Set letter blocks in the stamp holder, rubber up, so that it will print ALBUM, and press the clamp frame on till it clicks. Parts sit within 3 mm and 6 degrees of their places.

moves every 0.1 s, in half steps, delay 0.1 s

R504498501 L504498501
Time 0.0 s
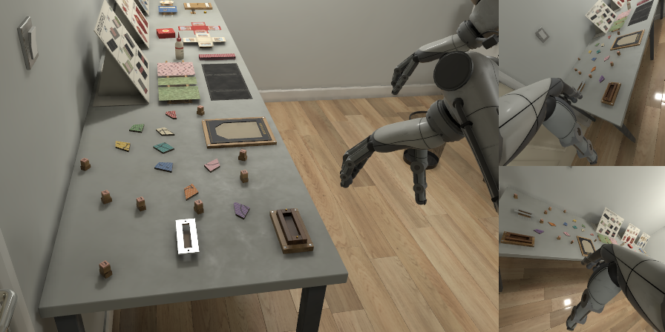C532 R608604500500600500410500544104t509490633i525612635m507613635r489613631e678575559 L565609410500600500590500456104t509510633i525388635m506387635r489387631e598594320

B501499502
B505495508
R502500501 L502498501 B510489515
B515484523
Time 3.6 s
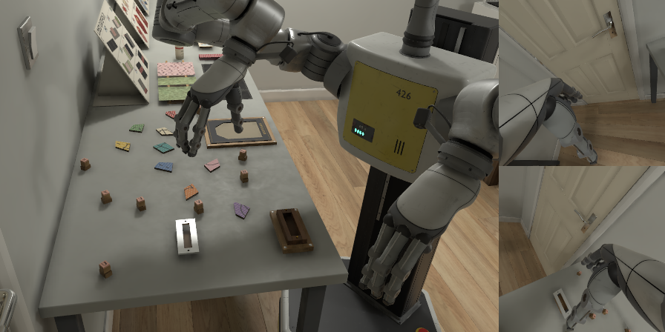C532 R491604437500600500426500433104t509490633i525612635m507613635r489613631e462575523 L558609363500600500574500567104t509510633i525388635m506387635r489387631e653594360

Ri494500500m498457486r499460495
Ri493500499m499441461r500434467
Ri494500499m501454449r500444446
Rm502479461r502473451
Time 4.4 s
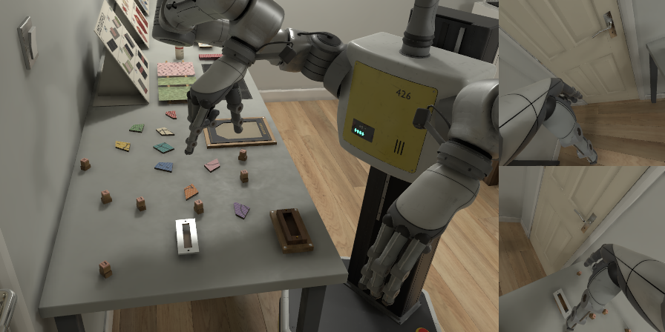C532 R491604437500600500426500433074t509490633i516612634m507547581r489543574e462575524 L558609363500600500574500567104t509510633i525388635m506387635r489387631e653594360

R489504511t501506501i500491502
R470514523500502500500t501509500i500488501
R448526536t501510500i500487500
R431536546500502500500t502510500i500489500
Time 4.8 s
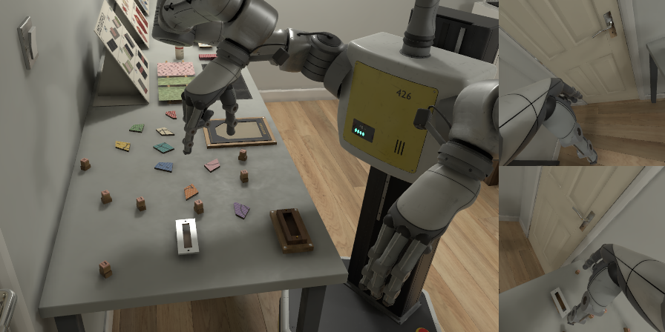C532 R487607439500600500425500434060t510498634i516601636m507547580r489543572e461576527 L558609363500600500574500567104t509510633i525388635m506387635r489387631e653594360

R419544555500504500500t502510500i500490500
R411548560500506500500t502510500i500490500
R408548561498506499500t502511500i500489500
R408548561t502511500i500489500
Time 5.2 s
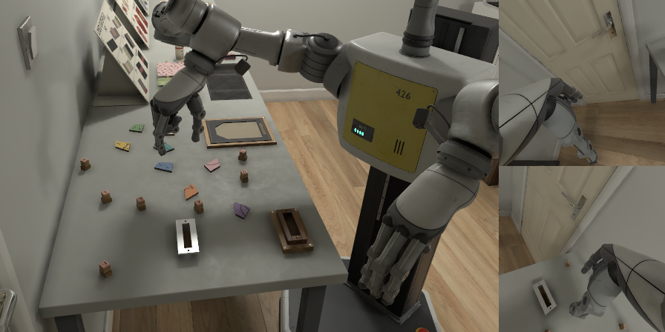C532 R469616451500600501423501436041t512510634i516588635m507547580r489543572e459582545 L558609363500600500574500567104t509510633i525388635m506387635r489387631e653594360

R408548561499504502500t502511500i500489500
R409550559499506502500t501509500i500490500
R409550559500506500500t501507500i500495500
R407548558500506500500t501507500i500496500
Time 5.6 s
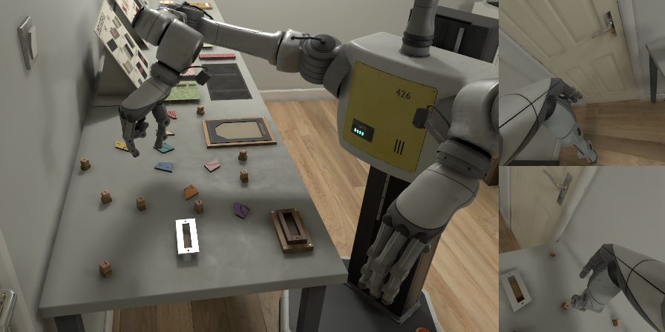C532 R449627463500600500421500439022t514523634i516575635m507547580r489543572e460588564 L558609363500600500574500567104t509510633i525388635m506387635r489387631e653594360

R408548561t500502500i501493499r500500499
R409550559499504502500t500498500i500499500r501500500
R419544555499506502500t500500501i499500500r501500500
R432536544t500502500i500499500r500500501
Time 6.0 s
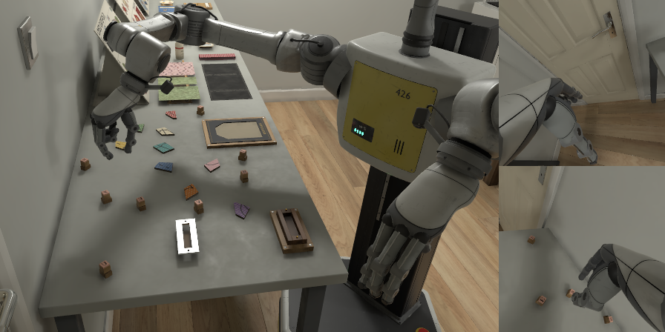C532 R429638476501600500419501441018t514525634i517571635m507547580r490543571e464591576 L558609364500600500574500567104t509510633i525388635m506387635r489387631e653594360

R451526533t501517496i502484495m500500498r499500498
R468516522499502502500t500502500i500501500m499500500r499500500
R484508513t500499501i499505501m500500501
R493502506m500500501
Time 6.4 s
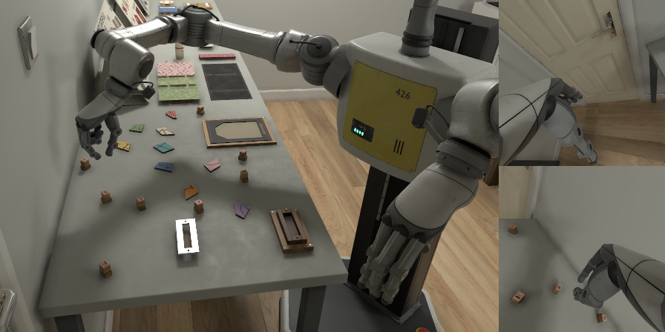C532 R419643482500600500418500443007t516533633i517566634m506547579r489543571e466593580 L558609363500600500574500567104t509510633i525388635m506387635r489387631e653594360

hold
hold
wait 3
R504496500
hold
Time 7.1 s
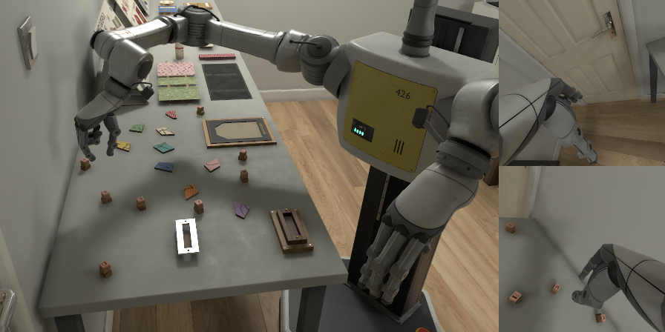C532 R419644483500600500418500443015t515529634i516572635m507547580r489543571e466593581 L558609363500600500574500567104t509510633i525388635m506387635r489387631e653594360

hold
R503510497
R504524491
R506540485
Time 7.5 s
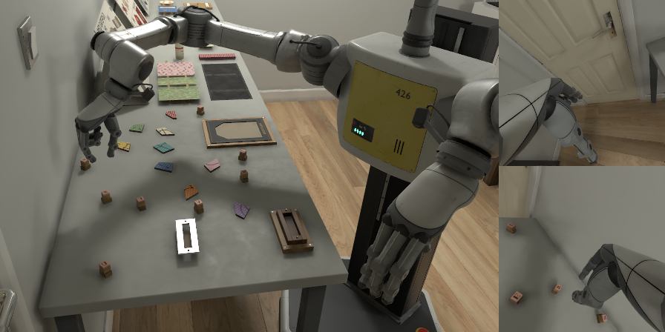C532 R419645482500600500418500443015t515529634i516572635m507547580r489543571e466593580 L558609364500600500574500567104t509510633i525388635m506387635r489387631e653594360

R507552481
R509562478
R508562479500498500500
R505556487
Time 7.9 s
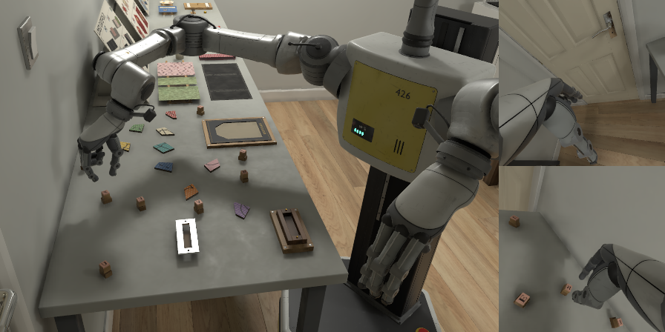C532 R420657477500600500418500443015t515529634i516572635m507547580r489543571e464599577 L558609363500600500574500567104t509510633i525388635m506387635r489387631e653594360

R504548495
R503534499
R502520501
R502510501
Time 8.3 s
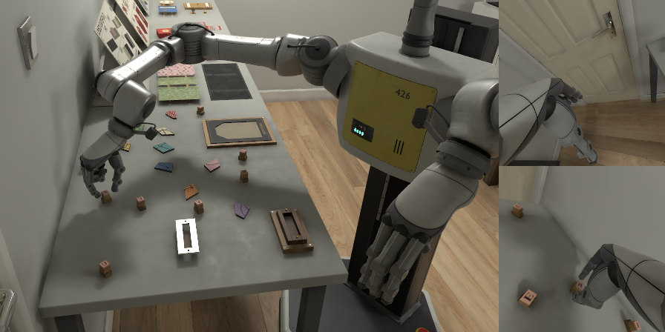C532 R420666476500600500419500442015t515529635i516572635m507547580r489543571e463604575 L558609363500600500574500567104t509510633i525388635m506387635r489387631e653594360

hold
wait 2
Rt501505500i500497500
Rt501507500i500496500
Ri500495500
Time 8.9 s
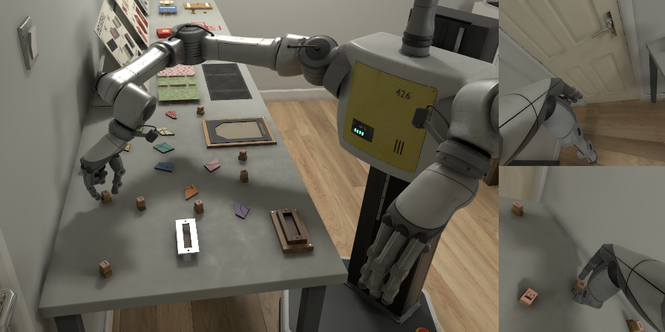C532 R420667476500600500419500442010t516533635i517570635m507547580r489543571e463604575 L558609363500600500574500567104t509510633i525388635m506387635r489387631e653594360

Rt501505500i500495500
Rt501505500i501495500
Rt501505500i501495500
Rt500503499i500497499
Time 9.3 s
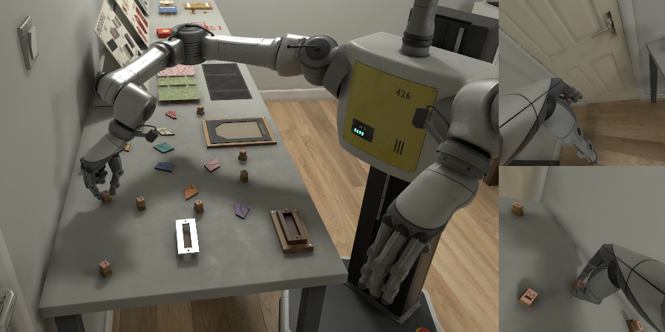C532 R420667476500600500419500442004t516537635i517566636m507547580r489543571e463604575 L558609363500600500574500567104t509510633i525388635m506387635r489387631e653594360

Rt501507497i501493497m500500498r500500498
Rt501511496i501489496m500500496r500500497
Rt501511496
R501486503t501511497m500500497r500500497
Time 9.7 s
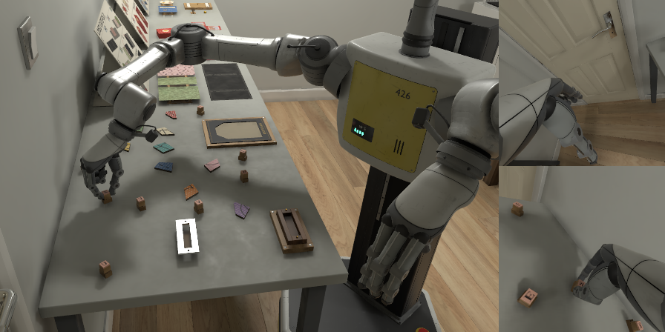C532 R420667476500600500419500442003t516537634i517565635m507547577r489543569e463604575 L558609363500600500574500567104t509510633i525388635m506387635r489387631e653594360

R501464503t501511497m500500497r500500497
R509440499500508500500t501510497i502489497m500500497r500500497
R523424496500520500500t501511497m500500497r500501497
R543432489501536498500t501511497m500500497r500501497
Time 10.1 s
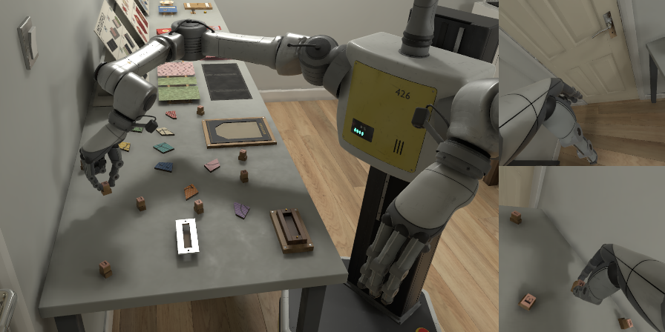C532 R422657476500600500415500447002t516538634i517565635m507547574r489544565e463600575 L558609364500600500574500567104t509510633i525388635m506387635r489387631e653594360

R565458482501556496500t501511497m500500497r500501497
R579482479503570497500t501511496m500500497r500501497
R581490480503574499500t501511496m500500497
R581494480503574499500t501511496m500501497r500501498
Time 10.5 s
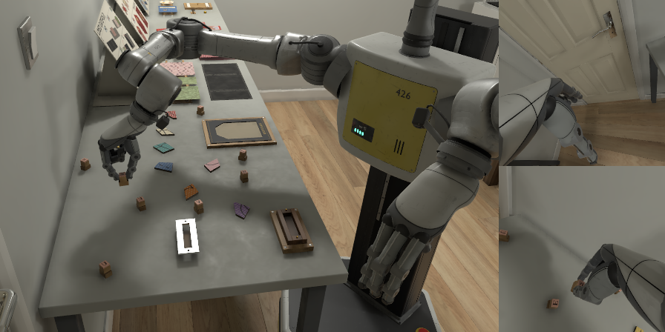C532 R435651472502600499401502484002t516538634i517565636m507548570r489545562e460598567 L558609363500600500574500567104t509510633i525388635m506387635r489387631e653594360

R583494478503574497500t501510497r500502499e485492389 Le496504499
R583494478501574496500e491472385
R583494480501574496500e498462388
R583496480502574494500e505456393
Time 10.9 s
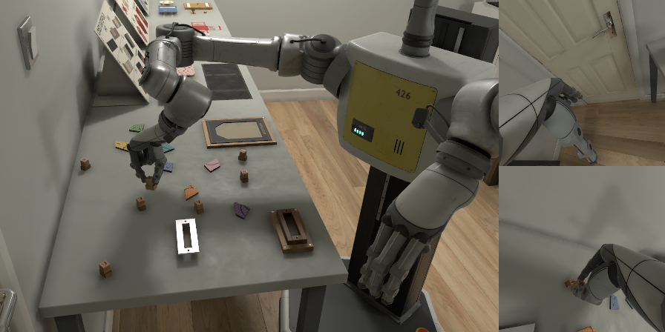C532 R452650467503600497407504538003t516538634i517565636m507549568r489547560e457596546 L558609363500600500574500567104t509510633i525388635m506387635r489387631e653594360

R581494480501574496500e512448397
R581492480501574496500e515450410
R582494482501574496500e518464419
R582496482500574496500e519474428
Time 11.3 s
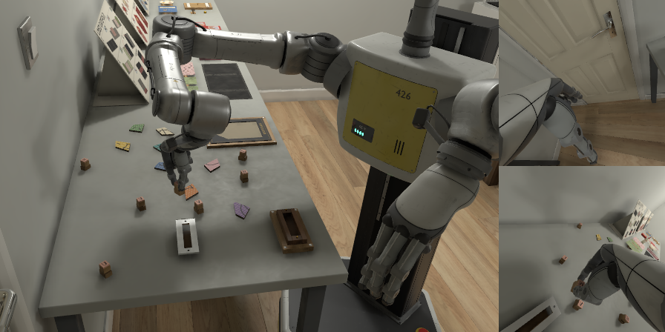C532 R469649463503600495440506580003t516538634i517565636m507549568r489547560e459586526 L558609363500600500574500567104t509510633i525388635m506387635r489387631e653595360

R582500482499574497500e520472437
R582502482497574497500e522466444
R582504482497574497500e522464453
R582504482497574497500e516484465
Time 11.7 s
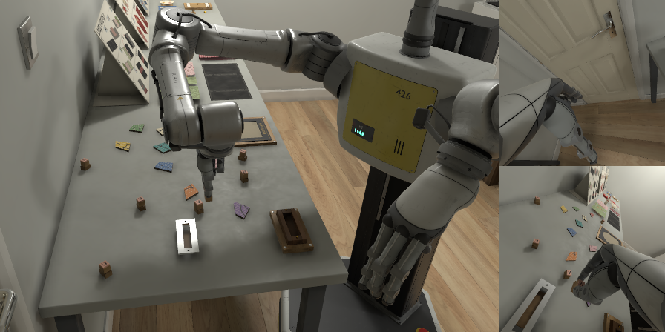C532 R486649458500600492489508599003t516538634i517565636m507549568r489547560e463579513 L558609363500600500574500567104t509510633i525388635m506387635r489387631e653594360

R583506480497574497500e507508475
R580506481497574497500
R582506482496574499500
R584506481496574499500e497526492
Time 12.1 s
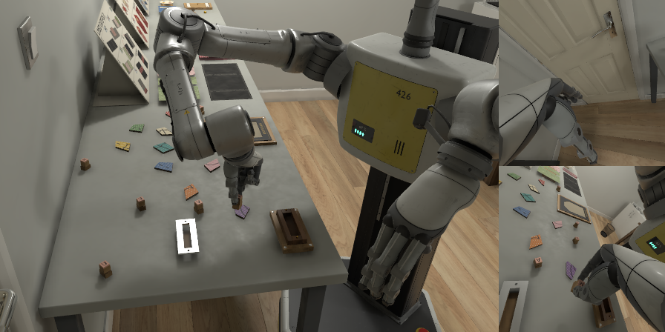C532 R503651454495599491542510590003t516538634i517565636m507549568r489547560e465578507 L558609363500600500574500567104t509510633i525388635m506387635r489387631e653595360

R583506480496574499500e495528496
R583508480496574499500e496518499
R582506482496574499500
R575504484496568499500
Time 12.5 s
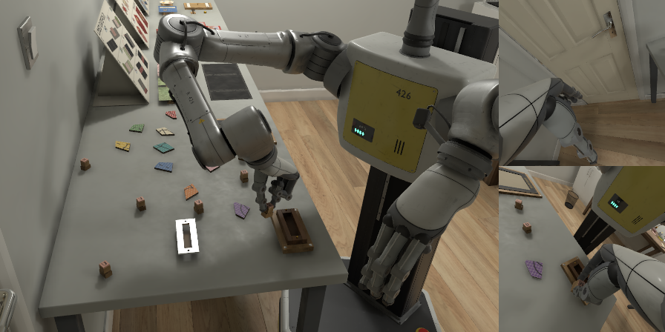C532 R521652449489599494582513556003t516538634i517565636m507549568r489547560e465581505 L558609363500600500574500567104t509510633i525388635m506387635r489387631e653594360

R566504485496558499500
R549504489496544499500
R533502493498532499500
R520500497498520499500
